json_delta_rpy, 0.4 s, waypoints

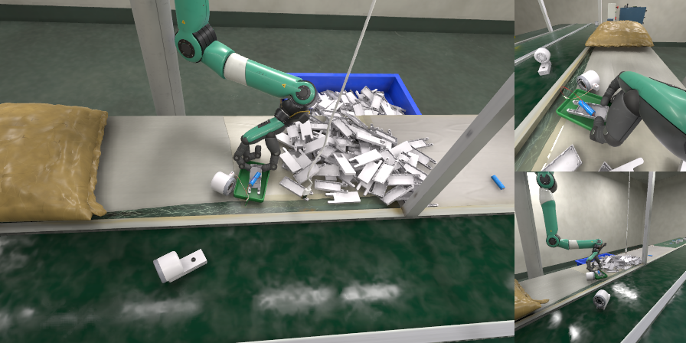R 424 -108 767, 33 -42 -85, -78 -63 0, 17, tips 26 32 134, 26 82 136, 9 56 78. Camera 766 -595 1532, -35 50 -79, 76 64 7

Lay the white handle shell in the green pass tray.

{"arm": {"position": {"x": 0.0, "y": 0.0, "z": 0.7}, "grip": 0.18, "thumb": {"thumb_x": -0.1, "thumb_y": -4.2, "thumb_z": 0.6}, "index": {"index_x": -0.2, "index_y": 3.2, "index_z": -0.1}, "middle": {"middle_x": 0.0, "middle_y": -0.6, "middle_z": -0.3}}}
